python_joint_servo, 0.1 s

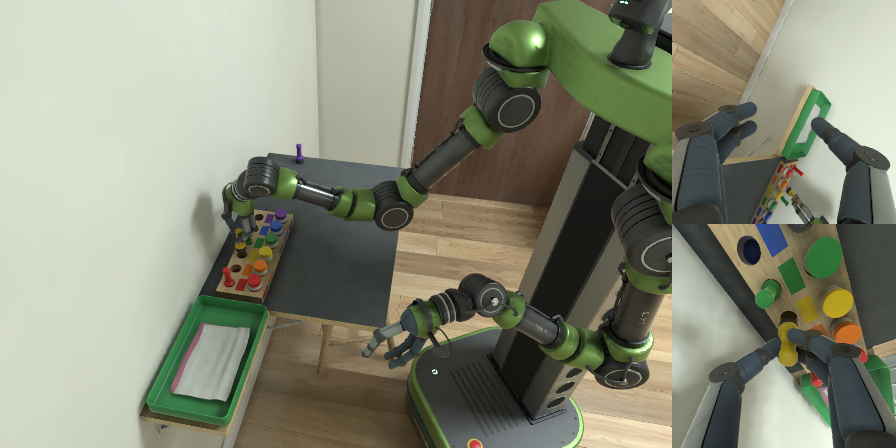R joints 11 34 85 -25 -80 -139, 703 -388 107, 14 1 -99, -58 81 -8, 5, tips 0 -10 145, 12 12 146, -12 13 147. L joints -28 -17 139 -41 -46 -146, 499 110 162, 71 0 -71, 71 0 71, 60, tips 0 39 145, 12 -38 146, -12 -38 147. Torso joints 506. Base. Camera 764 595 1045, -24 -68 -69, -95 33 0
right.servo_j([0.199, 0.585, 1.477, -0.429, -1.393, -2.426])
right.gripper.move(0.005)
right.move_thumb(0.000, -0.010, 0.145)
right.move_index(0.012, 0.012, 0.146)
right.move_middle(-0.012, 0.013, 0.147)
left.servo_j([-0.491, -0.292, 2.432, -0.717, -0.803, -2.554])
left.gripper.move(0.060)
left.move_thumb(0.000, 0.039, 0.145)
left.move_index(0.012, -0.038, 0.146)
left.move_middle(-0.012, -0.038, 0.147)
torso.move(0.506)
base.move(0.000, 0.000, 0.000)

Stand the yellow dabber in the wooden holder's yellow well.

right.servo_j([0.200, 0.569, 1.459, -0.432, -1.360, -2.411])
right.gripper.move(0.000)
right.move_thumb(0.000, -0.003, 0.142)
right.move_index(0.012, 0.007, 0.145)
right.move_middle(-0.012, 0.006, 0.144)
